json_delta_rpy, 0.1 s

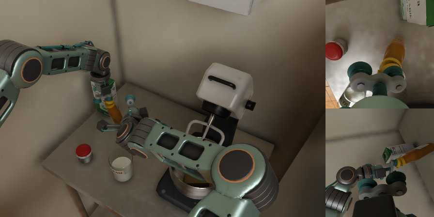R 610 109 336, 76 57 -32, -12 -35 -93, 40. L 676 304 209, -4 1 -100, 90 -44 -4, 0. Camera 128 -287 967, 60 35 -72, 52 -86 1

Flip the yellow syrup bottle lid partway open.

{"left": {"position": {"x": 0.0, "y": 0.5, "z": -4.0}}}
